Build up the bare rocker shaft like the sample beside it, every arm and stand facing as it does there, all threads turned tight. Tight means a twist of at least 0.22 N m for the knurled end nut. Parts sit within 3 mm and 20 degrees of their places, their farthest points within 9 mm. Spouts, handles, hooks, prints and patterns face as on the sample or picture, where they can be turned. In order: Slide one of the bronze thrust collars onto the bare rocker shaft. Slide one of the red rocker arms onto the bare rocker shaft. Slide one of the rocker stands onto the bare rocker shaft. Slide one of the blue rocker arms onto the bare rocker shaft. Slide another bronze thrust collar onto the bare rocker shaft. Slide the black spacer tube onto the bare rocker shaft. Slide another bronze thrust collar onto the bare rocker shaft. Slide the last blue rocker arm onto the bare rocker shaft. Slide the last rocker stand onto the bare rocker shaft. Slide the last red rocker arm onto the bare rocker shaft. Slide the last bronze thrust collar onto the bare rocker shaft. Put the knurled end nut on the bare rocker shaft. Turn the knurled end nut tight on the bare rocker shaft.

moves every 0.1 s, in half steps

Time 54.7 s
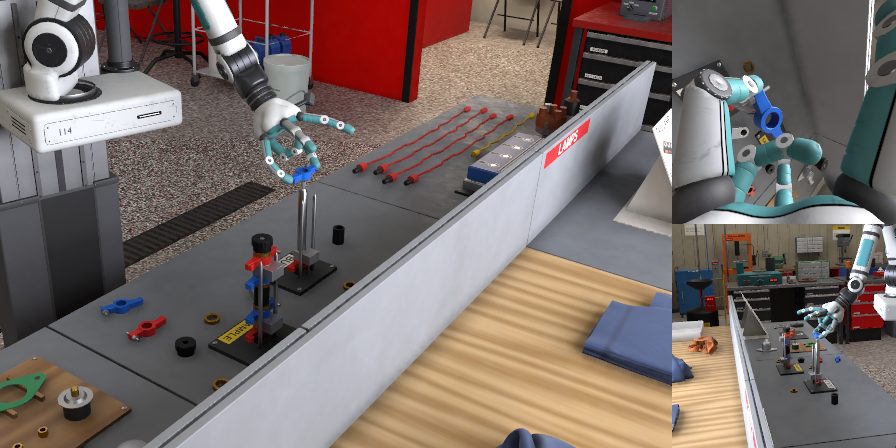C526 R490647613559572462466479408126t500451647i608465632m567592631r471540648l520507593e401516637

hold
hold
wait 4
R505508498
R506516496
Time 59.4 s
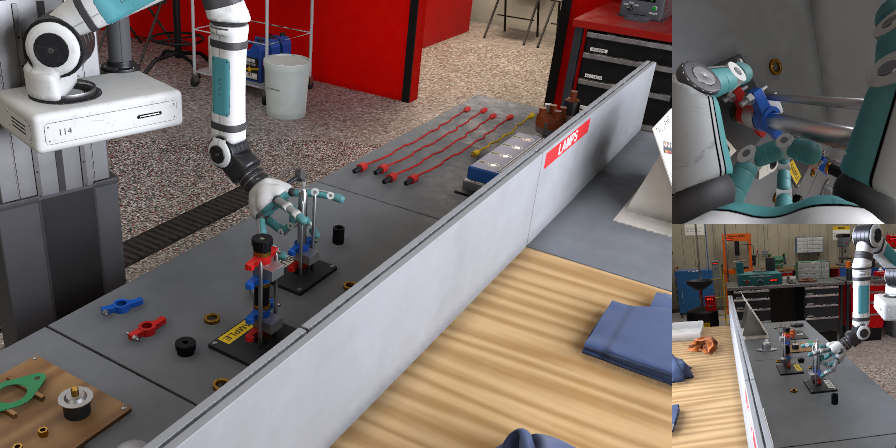C526 R489688612567559455463475411142t500438646i608465632m567592631r464549647l520507593e440550640

Rr501499500
hold
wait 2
R493502508
R480500514
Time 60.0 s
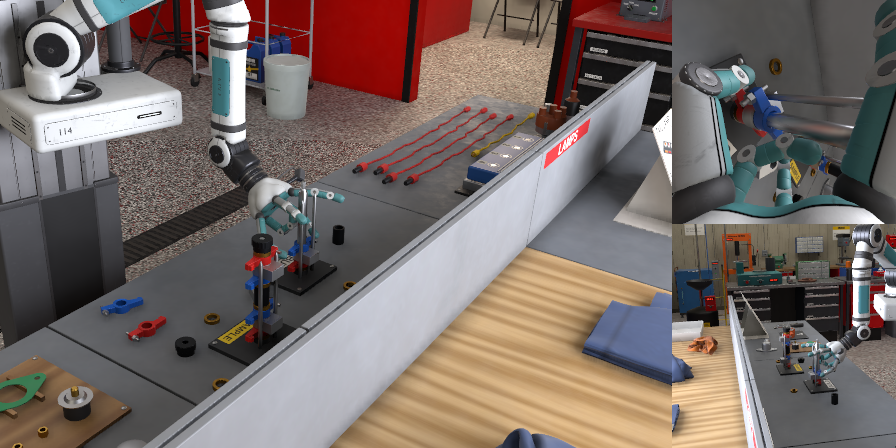C526 R489688613567559455463475411140t500440646i608465632m567592631r465548647l520507593e440550641

R466494523501500503500
R454490532504500506500
R453484534507500511500
R459478529510500514500
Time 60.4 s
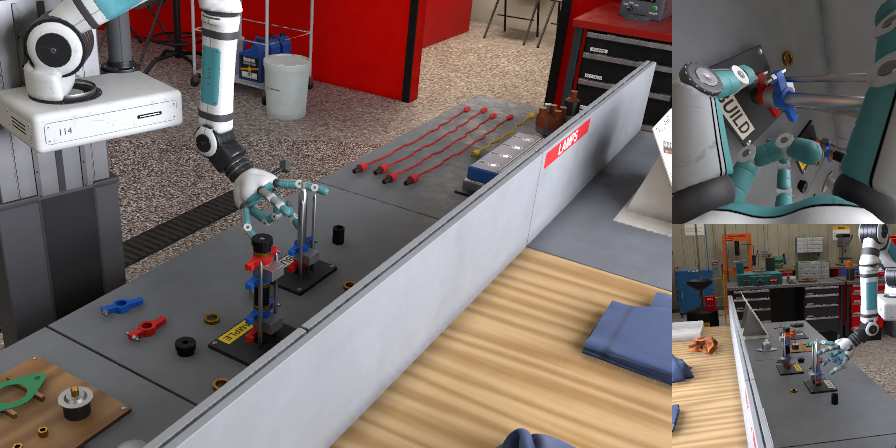C526 R479685619565563457464476410140t500440646i608465632m567592631r465548647l520507593e436545646

R471480519508500514500
R486486510505500510500
R496494505504500506500
hold
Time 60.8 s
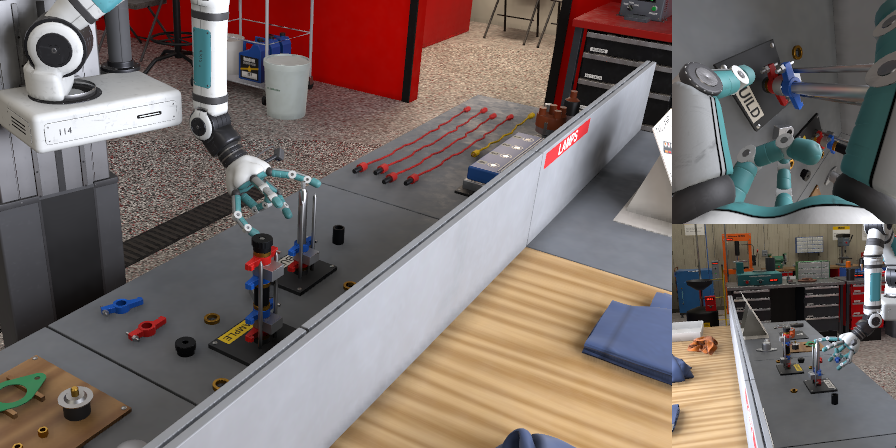C526 R474682622560569460466478409140t500440646i608465632m567592631r465548647l520507593e430537646

hold
hold
hold
R510490497503502499500t500497500i504499497m485479515r501499500l489496526
R517474496508504497500t500500501m482476515r503496500l438480558
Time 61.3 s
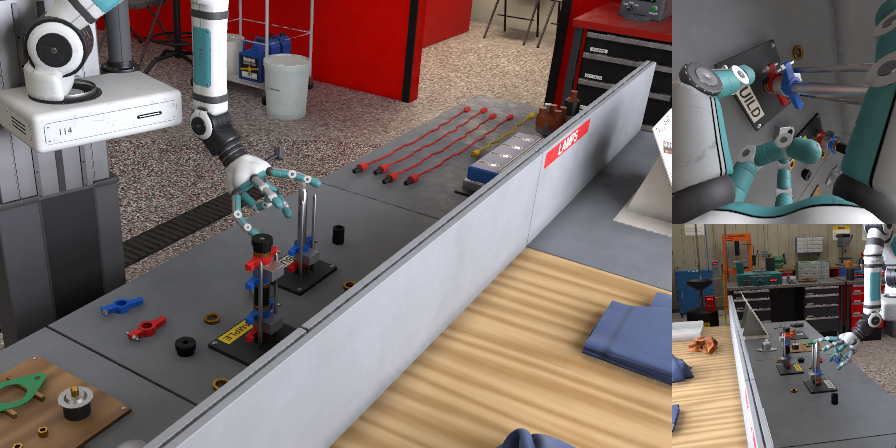C526 R475681622560570461465479409138t500440646i609465632m565589635r465548647l519506598e429536646

R520450497514506492500t500504500m483476512r505493500l376460537
R522428498521508489500t500508500i502499499m488484504r506491500l379461507
R525412497526508488500t500507500m492489501r507491500
R530404494528510487500t500507500m493491500r507490496
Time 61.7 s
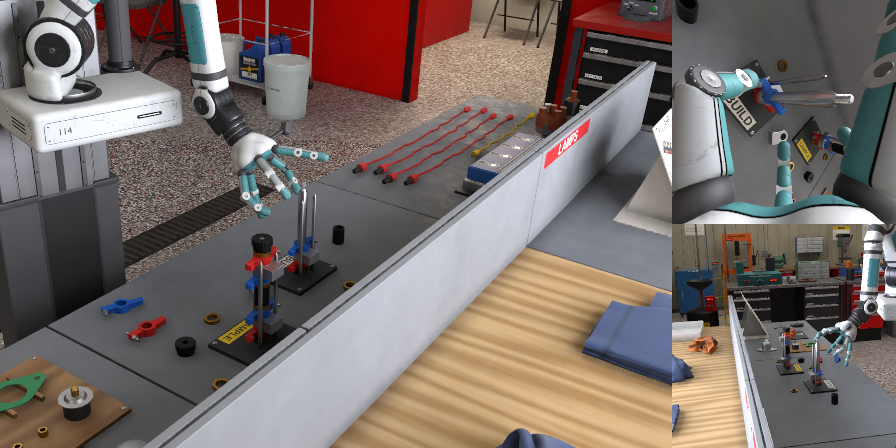C526 R479666622564570468459495409105t500446646i614463628m546563646r471540647l396467637e415524640

R535404492530510488500t500508500m493491500r507490492
R543406488530510490500t500510499m493491501r507491490
R554412482529510492500t500511495m493491501r506492490
R563422475527510495500t500511491m493491500r503497494
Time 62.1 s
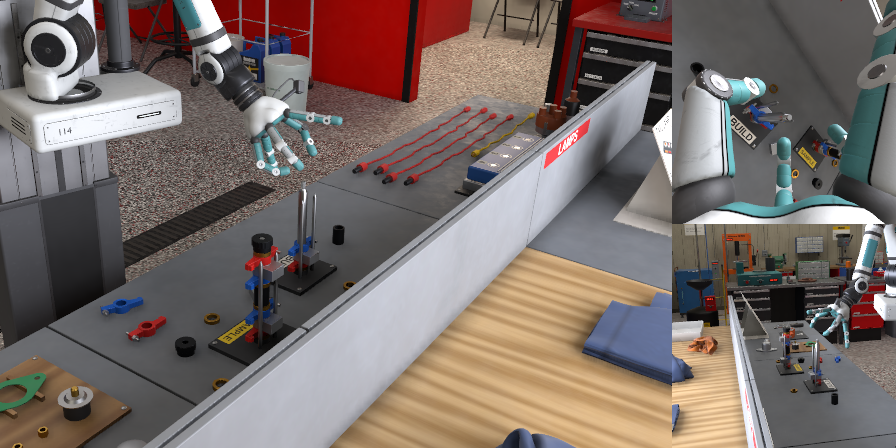C526 R488645619567571479453519414079t500457645i613463629m538552647r480527636l387464629e395513635

R575446464525510501500t500511488m494491499r502497496
R586474458523510507500t500510491m494491500r502497499
R587514456522508517500t500502497m494491500
R579546459521508523500t500499500m493491499
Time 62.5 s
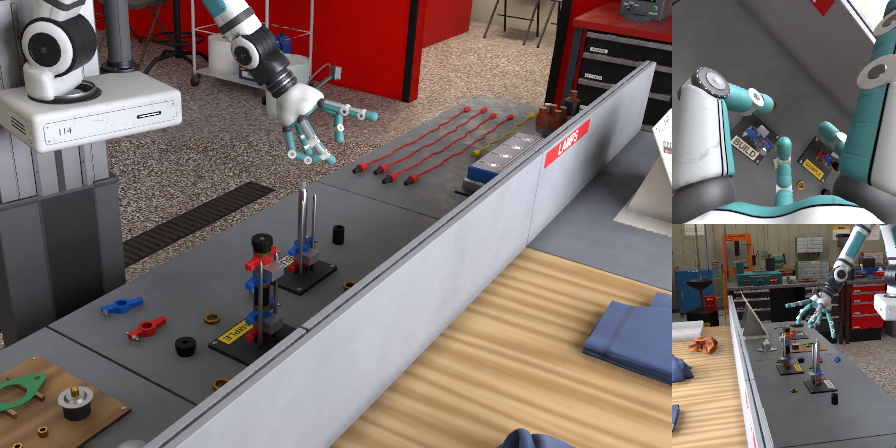C526 R505639611562578487445531422059t500469633i613463629m530542647r483524633l387464629e400515631

R564568466519508529500m493490495
R549580472516508532500m493491492
R538588478513508533500t500501499m494491490
R530594483511508532500m494492491
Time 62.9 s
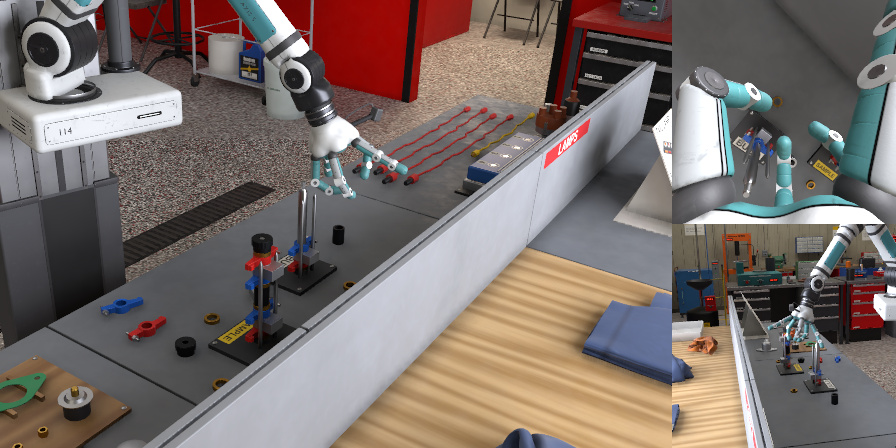C526 R515656604541591495434527430050t500467634i613463629m521530639r483523633l387464629e420528624

R521600489509506533500t500502499m498497495
R515604493509506533500t500502499m498497497
R508606497505506532500t500502500m498498499
R503604499501504530500t500499501m500500499r501499499
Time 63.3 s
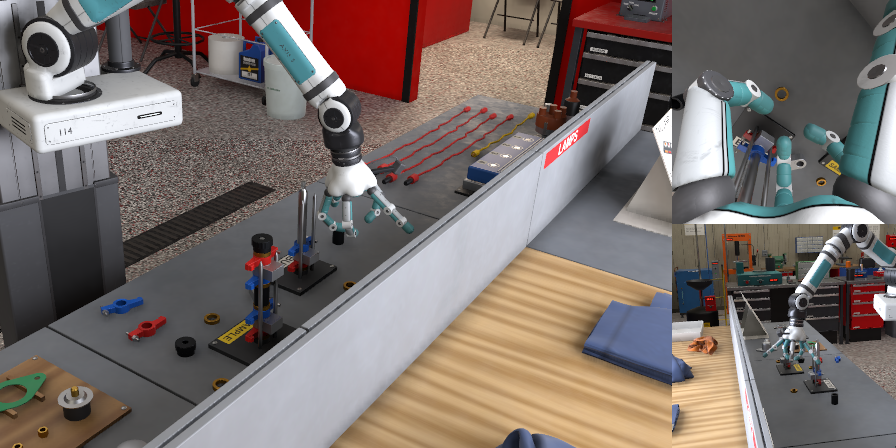C526 R517678602517599500425513435044t500469633i613463629m518525633r483523633l387464629e436547620

R501596503500504528500t500504498i497501502m497496497r503496497l504501503
R499586504500504522500t500501500i499500500m499499500r500501500l500499500
R499564504500502513500t500501499i500501500m499498499r500499499l500499500
R499540502i502499498m501501501r498502501l498499498
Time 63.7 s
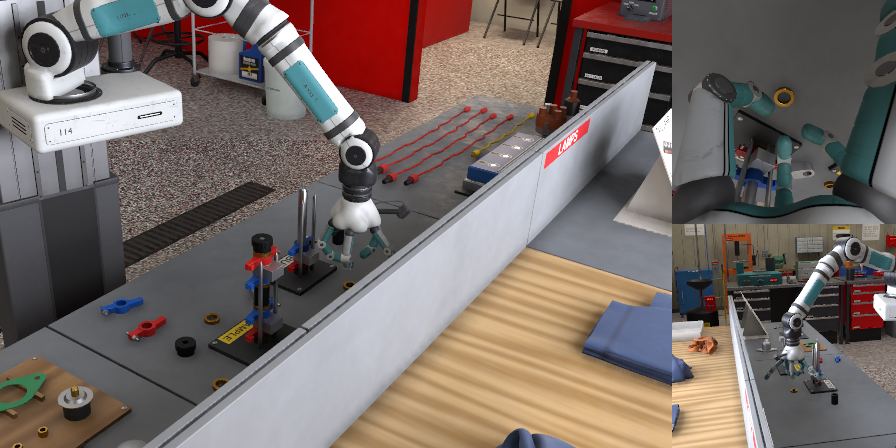C526 R516697603500600500423500437041t500471632i611464630m517523632r484522632l388463629e445564619

R502520501
hold
hold
hold
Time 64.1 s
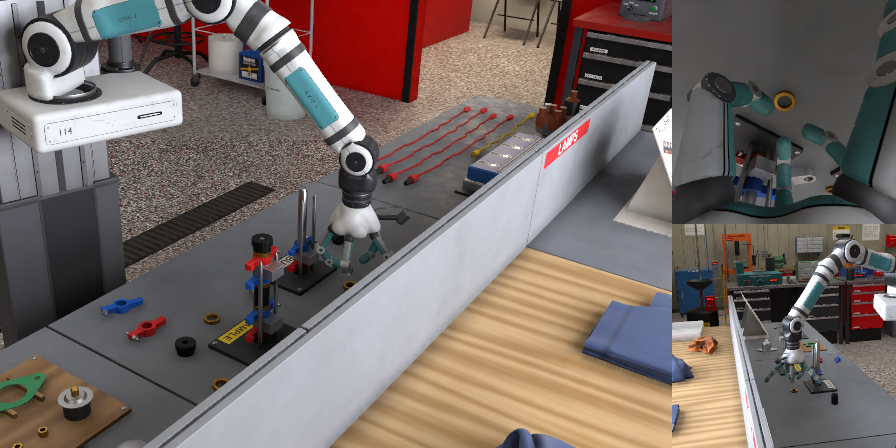C526 R516699603500600500423500437042t500471632i612463629m517524633r483523632l387463629e446565619

R503514499
R503530499
R504544501
R502548501
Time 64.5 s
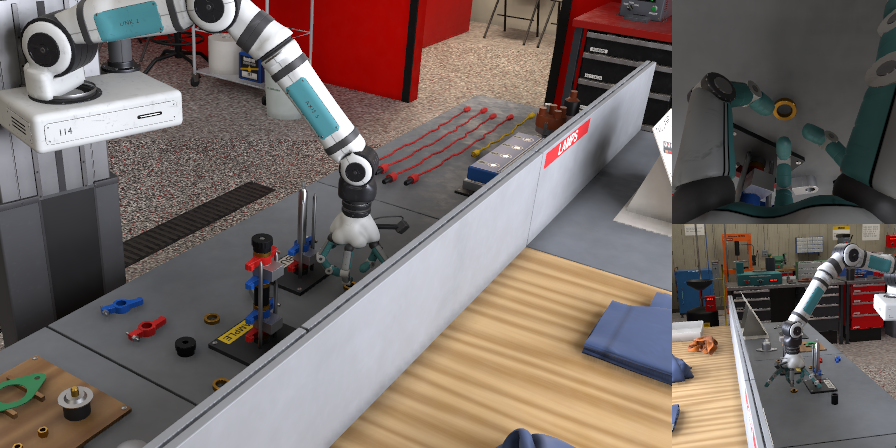C526 R516705603500600500423500437042t500471632i612463629m517524633r483523632l387463629e447569619

R502540501
R503530499500498500500
R502524501
R503520499
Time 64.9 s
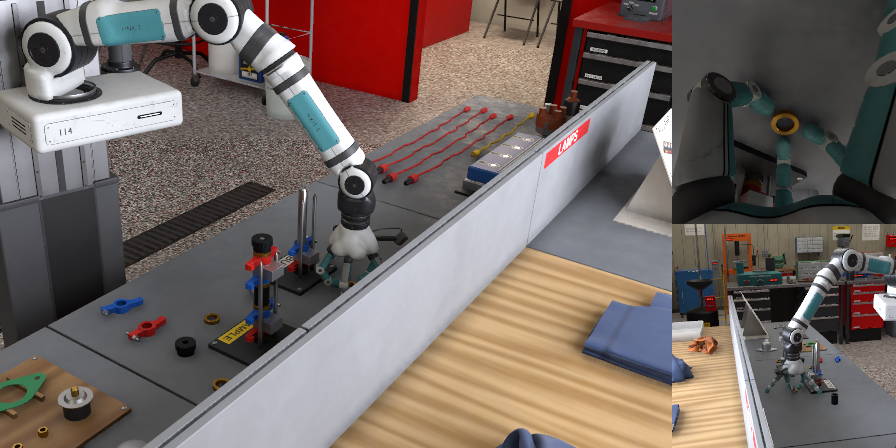C526 R516711603500600500423500436042t500471632i612463629m517524633r483523632l387463629e449575618

hold
Rt500500501
R502506501r500501501
hold
Rt500502501m500499501r501500501
Rt500505501m498496501r503497501
Rt500505500m497496500
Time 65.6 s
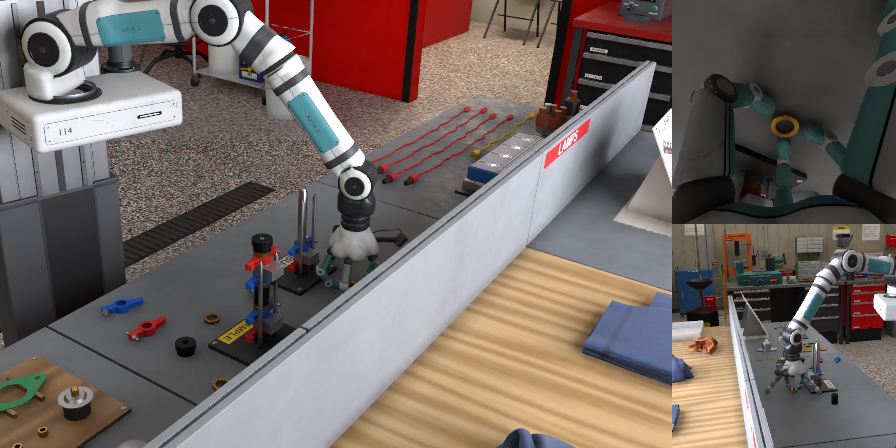C526 R516712603500600500423500436039t500473633i612463629m516522632r484522632l387463629e449575618

Rt500504500m497496500r503496500
Rt500504500m497496500r503496500
Rm497496500r503496500
Rt500503500r502496500
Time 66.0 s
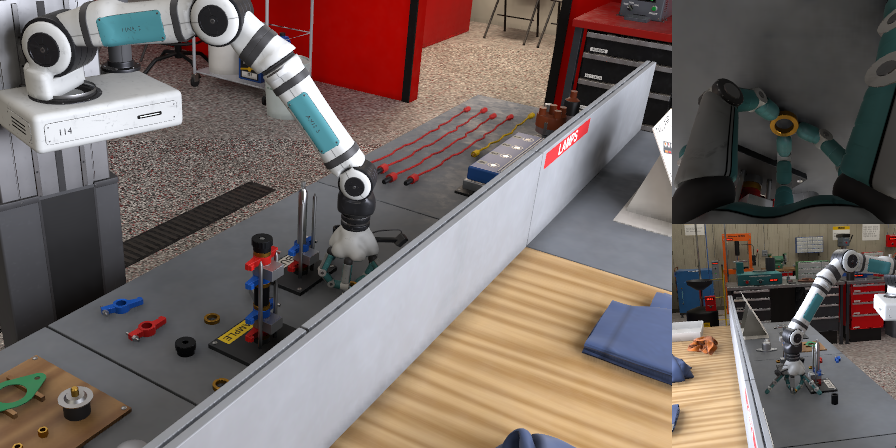C526 R516712603500600500423500436028t500478633i612463629m513518633r487518632l387463629e449575618

Rt500500499i500501501m500500499r500500499l501501501
Rt500502498i497501503m499498498r501498498l504502504
Rt500504497i494502505m498497498r502498498l506502505
Rt500503498i494502505l506502505
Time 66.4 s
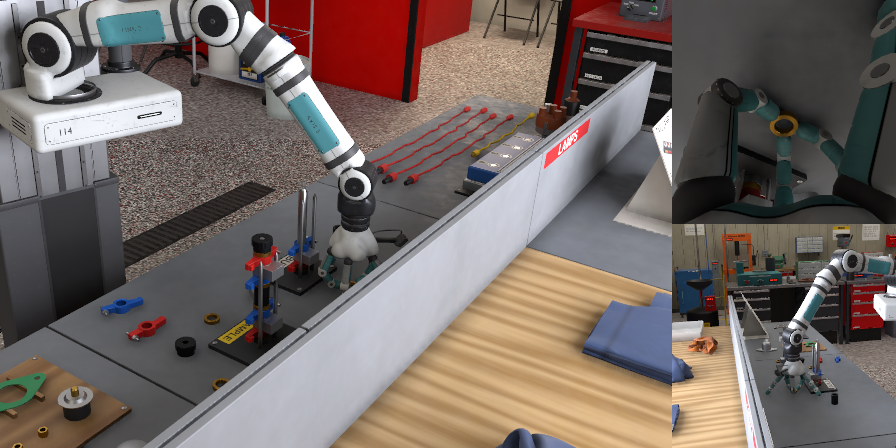C526 R516712603500600500423500436027t500479631i609465632m513517632r487518631l391464632e449576618

Ri494502505r502497499l506502505
Rt500503499i494502505l506502505
hold
hold
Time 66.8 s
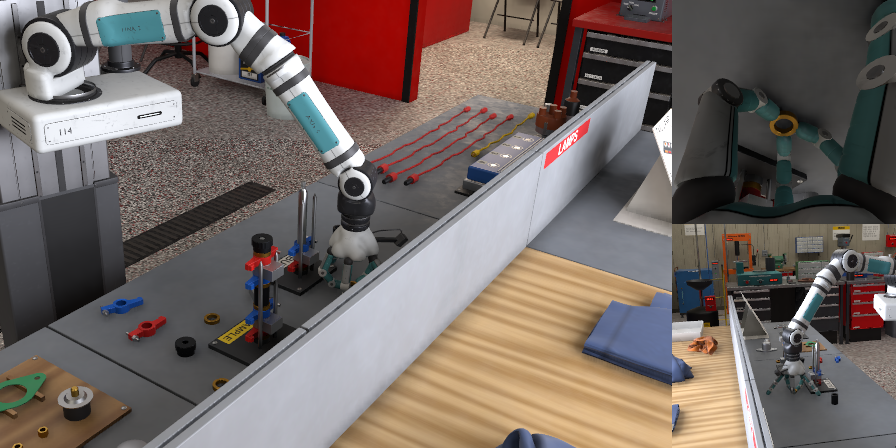C526 R516712603501600500423500436027t500478632i607465634m513517632r487517632l392465633e449575618

R500492500t500504498i494502505l506502505
R502474501
R507452503500492500500i494502504r502497498l506502504
R515434506499482497500i495502503l506502504
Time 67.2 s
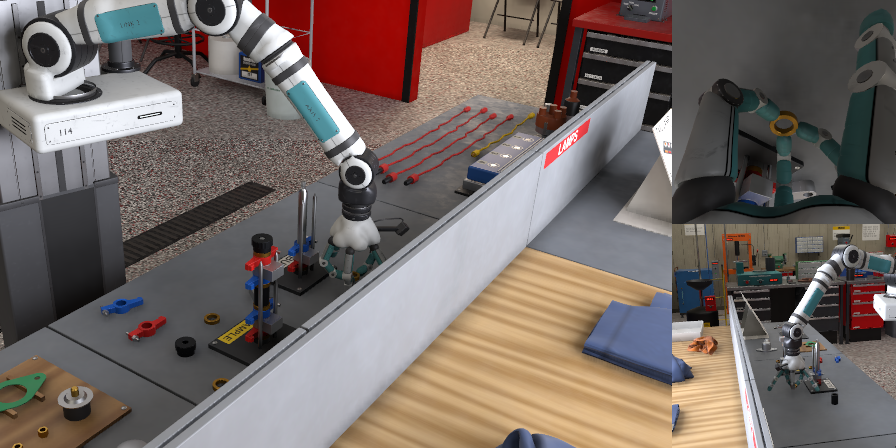C526 R517704603501600500426501433027t500479632i600468640m513517632r487517632l399467639e448571619

R520424510498472495500i496501503l506502504
R520420514498468493500i494502503l507502504
R514420518498466495500i496501502
R508424518497464497500i499500501l504501502
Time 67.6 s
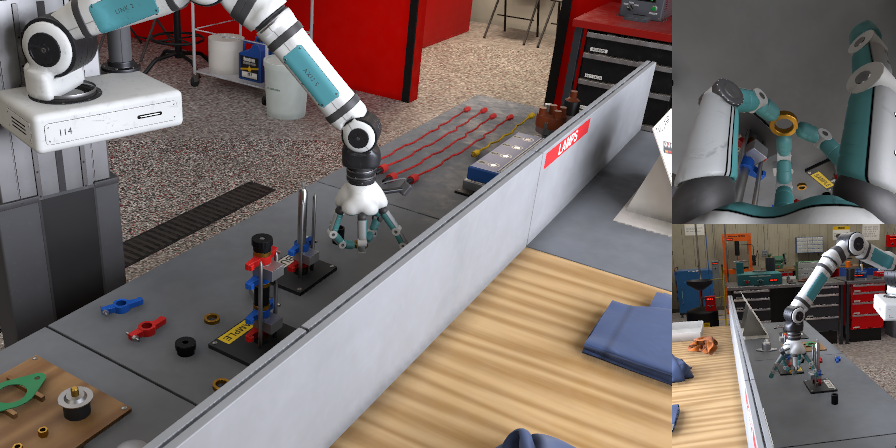C526 R520686607506600499445502417027t500479632i594469643m513517632r487517632l406469643e443558621

R499428519497464497500i497501501l504501502
R492430516498464499500i498501501l504501502
R484432515498464499500i500500499
R475434514498466499500i498501501l502501501
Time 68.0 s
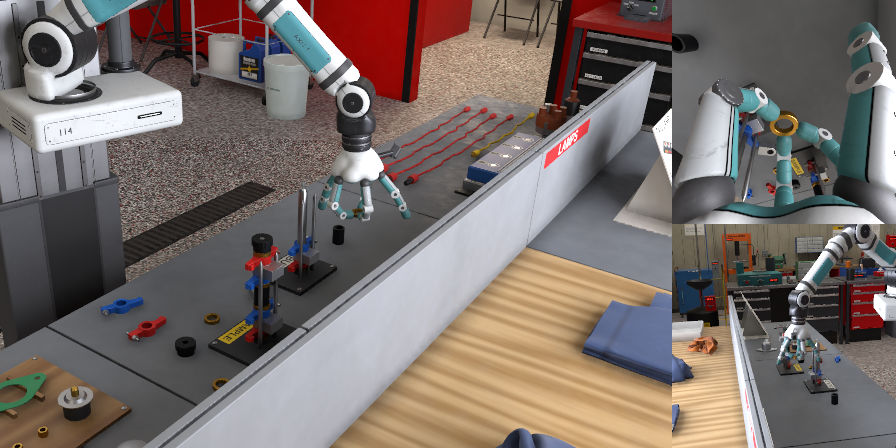C526 R517670610509600499470501405027t500479632i594470643m513517632r487517632l410470645e436545624

R465436513497466501500
R455438511497464503500
R440442507498464506500
R428450503500468506500
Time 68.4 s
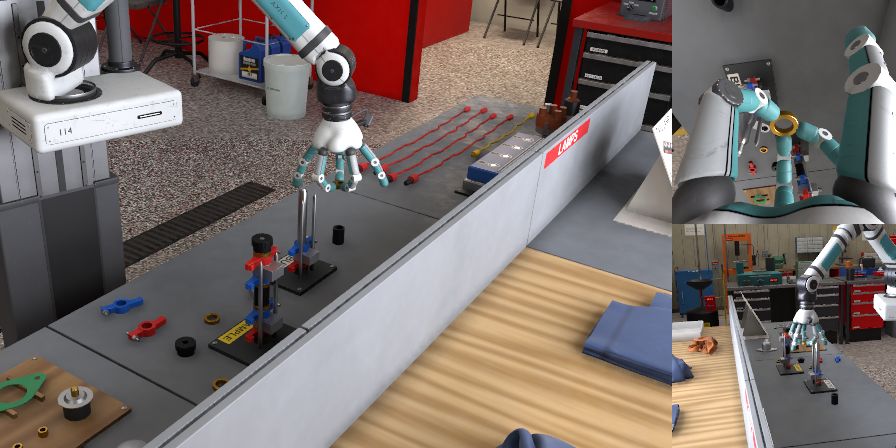C526 R505656612507600499497499400027t500479632i591471645m513517632r487517632l410471645e425532627

R425470501501472509500
R429490501500476511500
R447502504500484511500
R468508505501490509500
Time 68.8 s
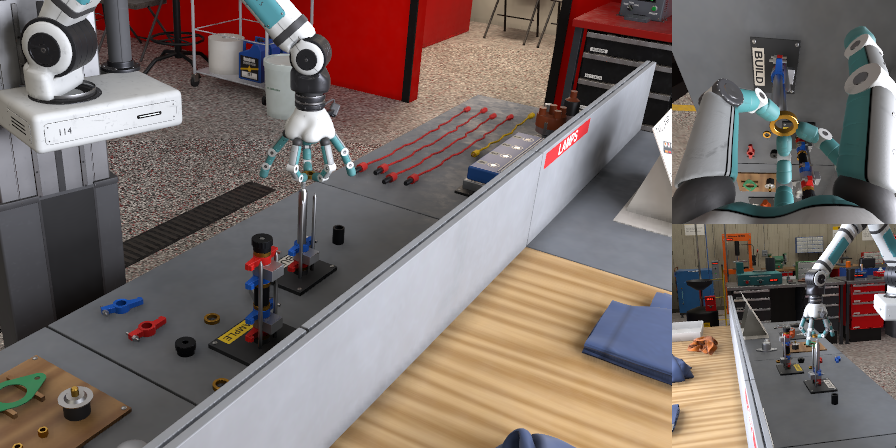C526 R490653613501600500513500401027t500479632i591471645m513517632r487517632l410471645e416525627

R487508506
R499504502
hold
hold
Rt500503498i502499499m497498498
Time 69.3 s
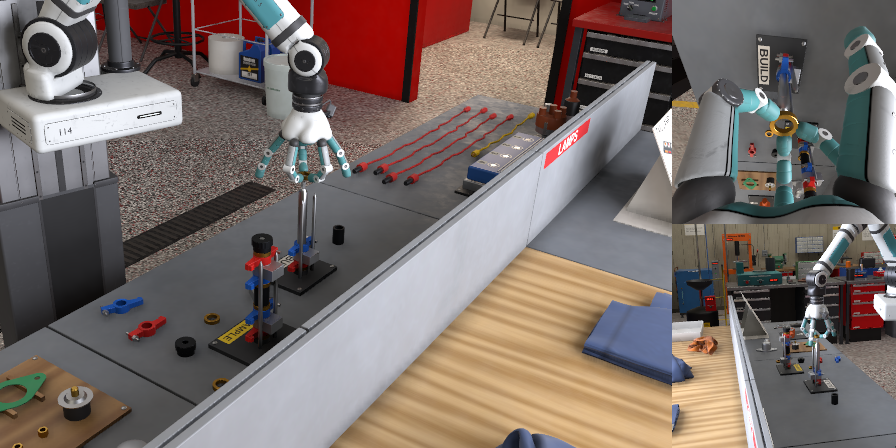C526 R489654614500600500514500401027t500479632i591471645m513517632r487517632l410471645e416524627

Rl505501502
Rl505502502
Ri502499499m498497498l505502502
Rl505502502
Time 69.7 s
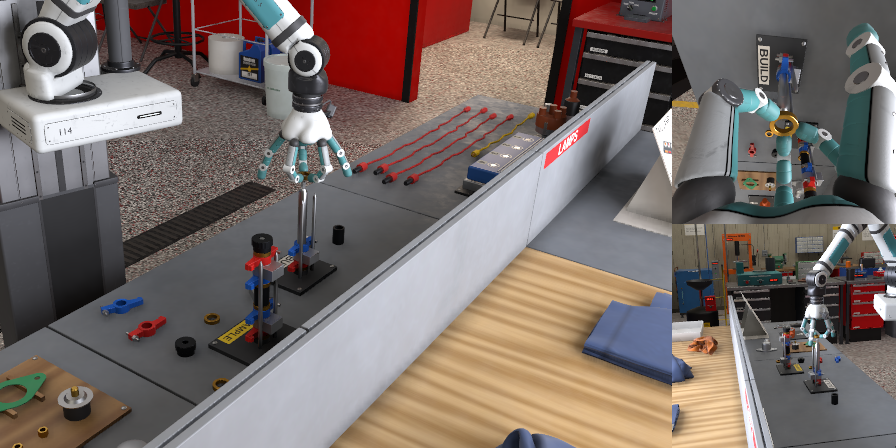C526 R489654614500600500514500401027t500479632i593470644m512517632r487517632l415473647e416524627

Ri502499499l505502502
Rl505502502
Ri502500499l505502502
Ri502500499l505501502
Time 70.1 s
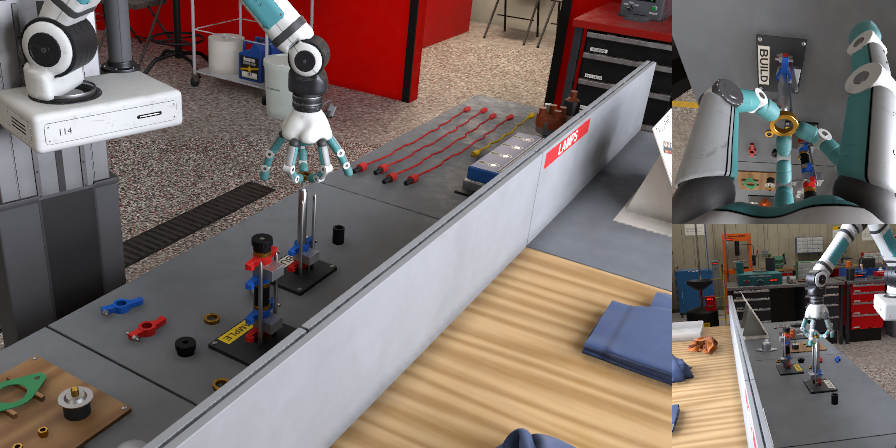C526 R489654614500600500514500401027t500479632i595469643m513517632r487517632l421475649e416524627

Rl505501502
Ri502499499l505501502
hold
R503504499i506498495l520506503
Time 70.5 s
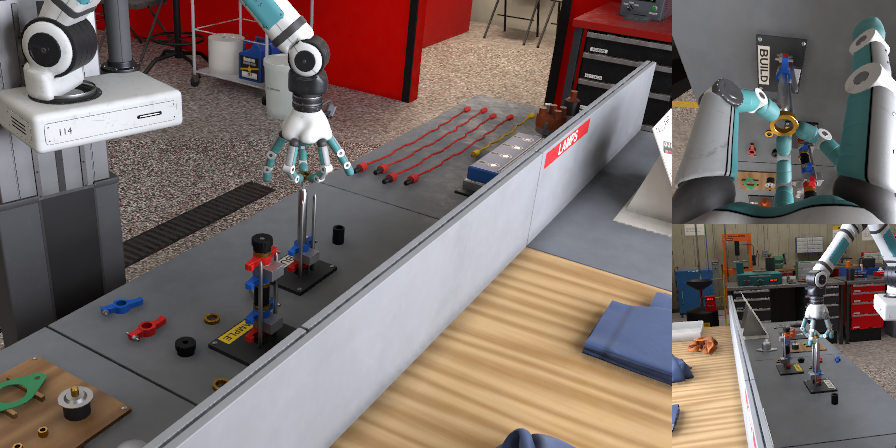C526 R489654614500600500514500401027t500479632i597468642m513517632r487517632l427476652e416524627

R503510499i506498495l520507503
R501518498i506498495l520507502
R502522501i509497493l520507500
R502524501l520506499
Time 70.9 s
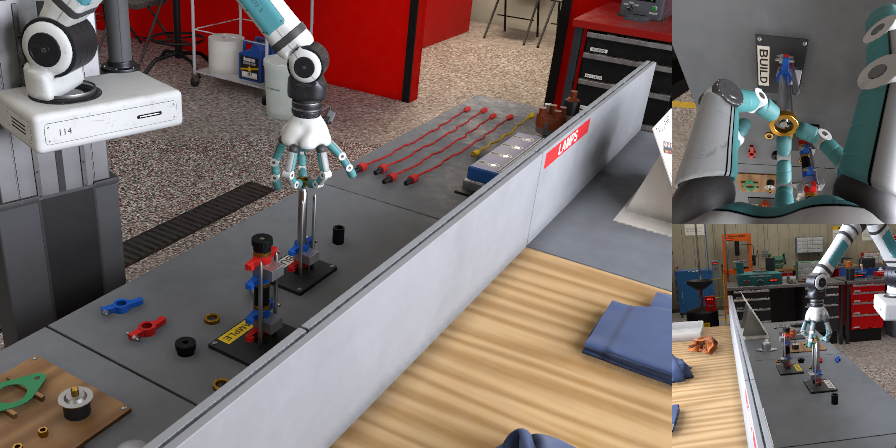C526 R489658614500600500514500401027t500479632i606466635m513517632r487517632l453485654e417526627

R503524499l519506498
R503524499
R502522501
R504520501
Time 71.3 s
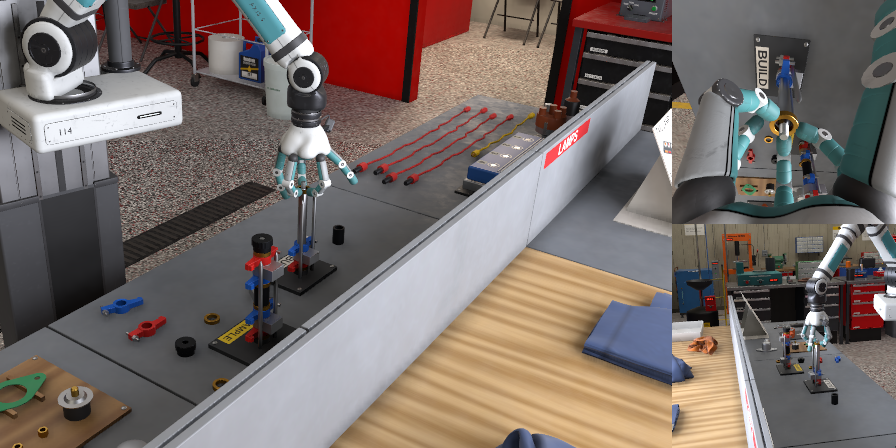C526 R489662614500600500514500401027t500479632i609465632m513517632r487517632l468489652e420528627

R504518500
R504516500
hold
R502504501
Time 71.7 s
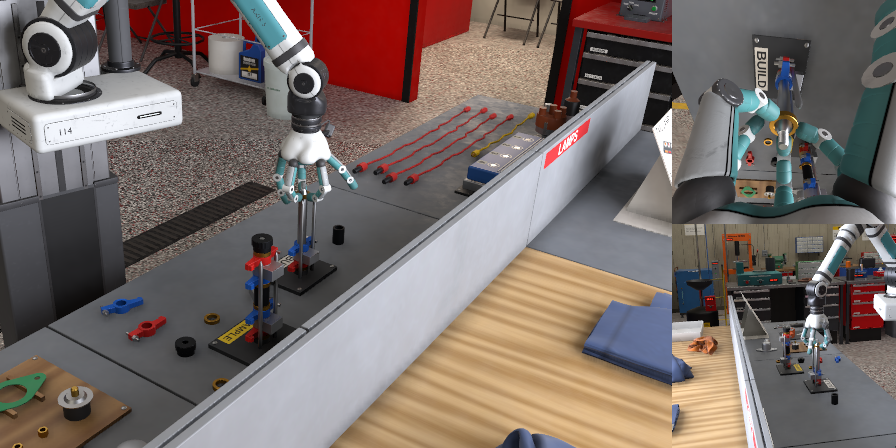C526 R489664613500600500514500401027t500479632i609465632m512517632r487517632l468490652e421529626

hold
hold
R504502500l502501497
Rl513504497
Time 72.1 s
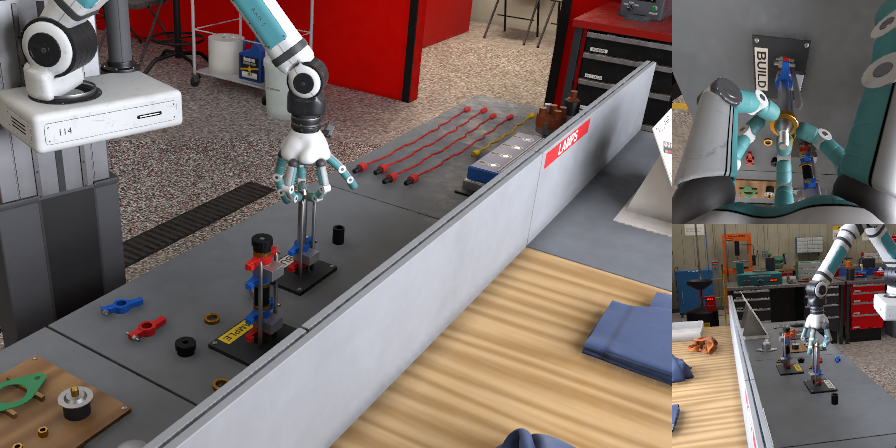C526 R489664613500600500514500401027t500479633i609465632m512517632r487517632l470490651e421529626

hold
Rl510503499
Rl511504497
Rt500501500l512504496
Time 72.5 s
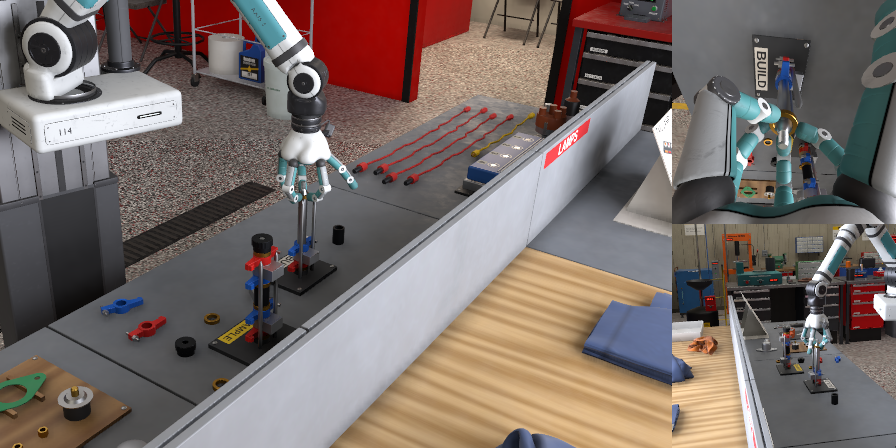C526 R489664613500600500514500401026t500480631i609465632m512517632r487517632l483494649e421529626

Rl512504496
hold
hold
Rt500494501m504506498r495506498l495499499
Rt500490501l492498500
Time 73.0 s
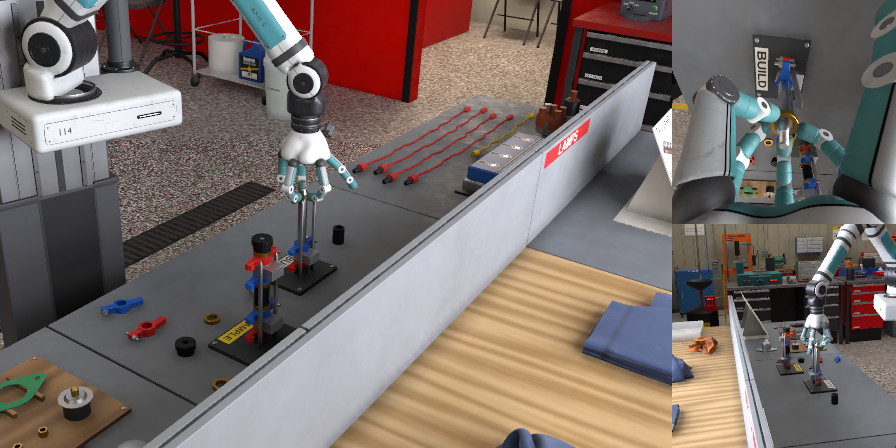C526 R489664614500600500514500401031t500477631i609465632m514519631r486519631l483494649e421529626

Rt500488501m506509502r495506498l492498500
Rt500498500i500500499m509512506r496506497l498499498
Rt500504500m509513506r496506497l505501498
Rt500499508m510513505r492512506l507502498
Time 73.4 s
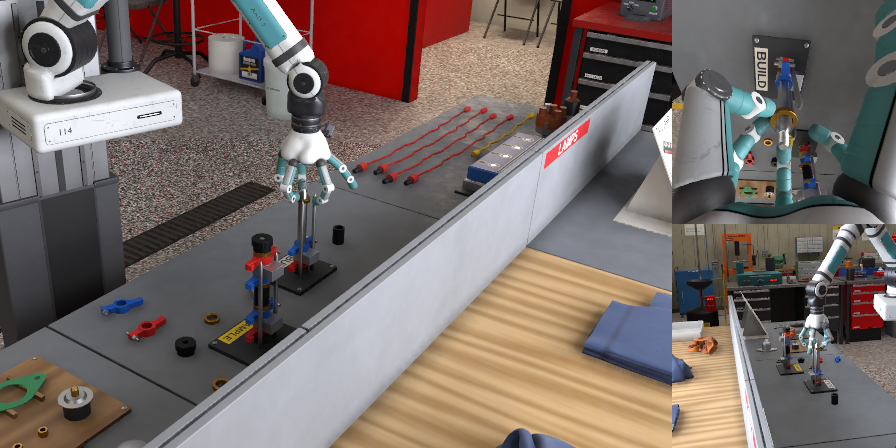C526 R489665614500600500514500401051t500473632i608465632m524532636r480527628l479493648e421529626

Rt500495509m510514504r498502505l511504497
Rt500493508m510514502r500500504l512504496
Rt500496504m510514502r500500504l513504495
Rm511515500r499502504l514505493
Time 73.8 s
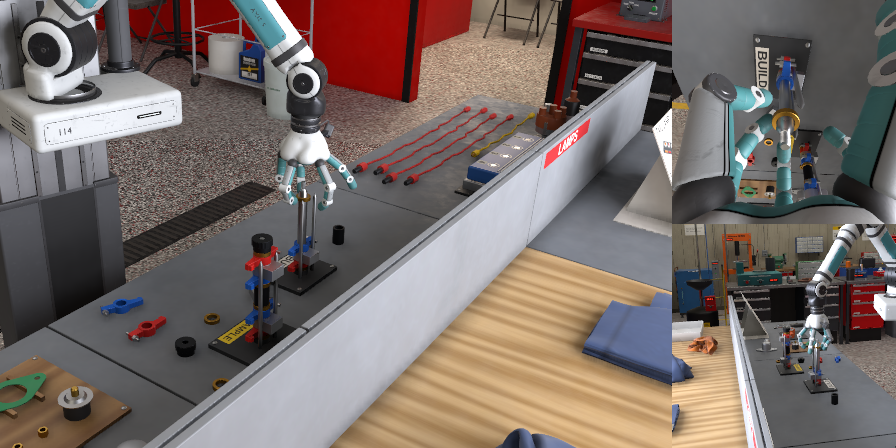C526 R489665614499600500514500401072t500466642i609465632m536549640r478530635l483494648e421529626

Rm511515499r498503504l516505491
Rm510514498r498503504
Rm508510499r498503504l514505492
R506500500500500496500m506508500l511504492
